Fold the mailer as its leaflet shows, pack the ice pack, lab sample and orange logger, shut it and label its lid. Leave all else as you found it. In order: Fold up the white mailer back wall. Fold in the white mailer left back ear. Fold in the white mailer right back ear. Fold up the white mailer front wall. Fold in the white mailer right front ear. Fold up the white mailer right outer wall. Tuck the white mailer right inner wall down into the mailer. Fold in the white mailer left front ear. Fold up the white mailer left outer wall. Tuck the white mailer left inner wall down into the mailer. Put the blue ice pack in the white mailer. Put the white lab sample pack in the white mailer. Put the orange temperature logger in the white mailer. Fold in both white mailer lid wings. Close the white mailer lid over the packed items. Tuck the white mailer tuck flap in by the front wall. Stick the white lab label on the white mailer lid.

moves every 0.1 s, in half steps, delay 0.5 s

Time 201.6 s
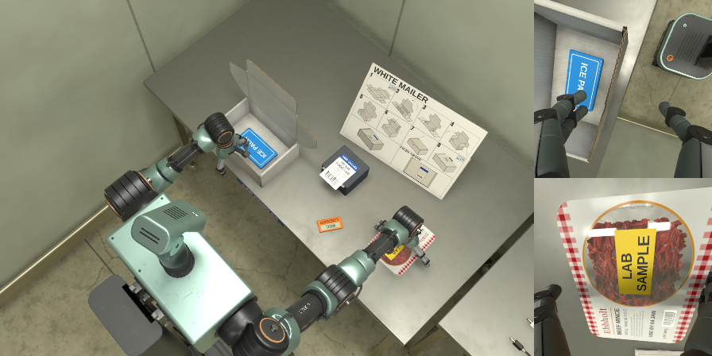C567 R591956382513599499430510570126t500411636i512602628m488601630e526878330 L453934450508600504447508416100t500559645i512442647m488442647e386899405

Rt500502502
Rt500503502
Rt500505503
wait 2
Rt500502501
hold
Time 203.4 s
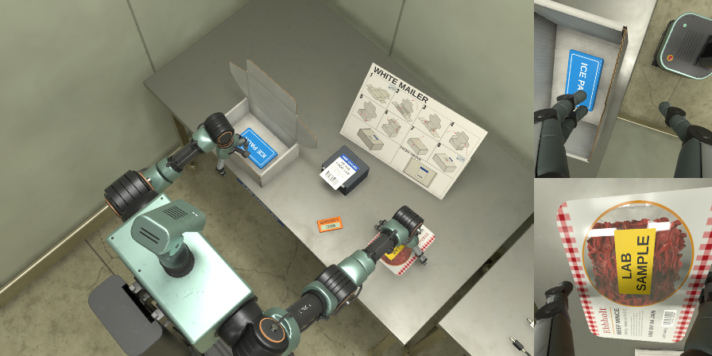C567 R591956382513599499430510570126t500421643i512602629m488600630e526878330 L453934450508600504447508416100t500559645i512442647m488442647e386899405

Rt500500501
Rt500501500
Rt500501500
hold
hold
Rt500499500
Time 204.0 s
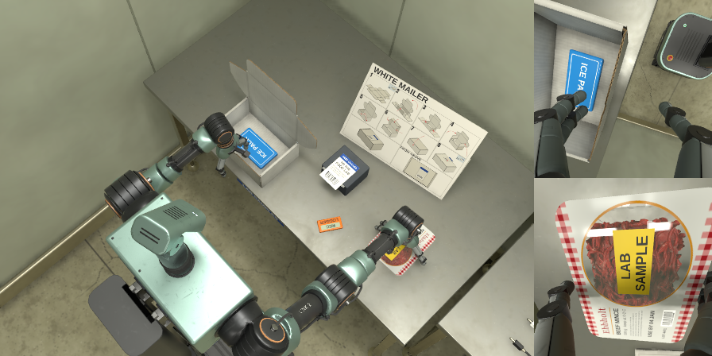C567 R591956382513599499430510570126t500423645i512601629m488599631e526878330 L453934450508600504447508416100t500559645i512442647m488442647e386899405

hold
hold
Rt500501500
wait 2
Rt500499499
hold
Rt500495498
Rt500503501i500494504m500494504
Rt500515505i500489508m500488508
Rt500500501i500494503m500494503
Rt500495498i500502498m500502498
Rt500494497i500501499m500501499
Rt500501500i500496503m500496503
Rt500503501m500495503
Rt500502501
hold
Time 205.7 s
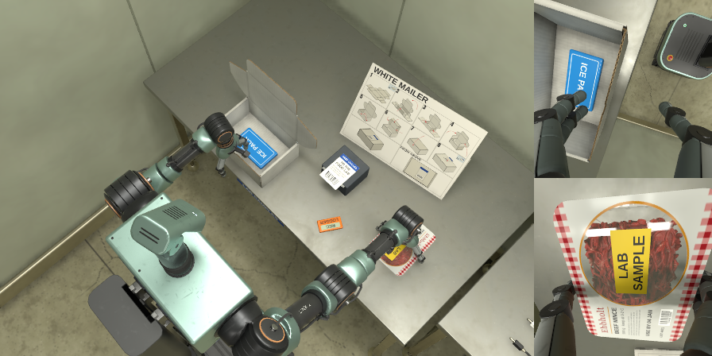C567 R591956383513599499430510570126t500429647i512595634m488593635e526878330 L453934450508600504447508416100t500559645i512442647m488442647e386899405

Ri500498501
hold
hold
hold
Rt500501501i500498501m500498501
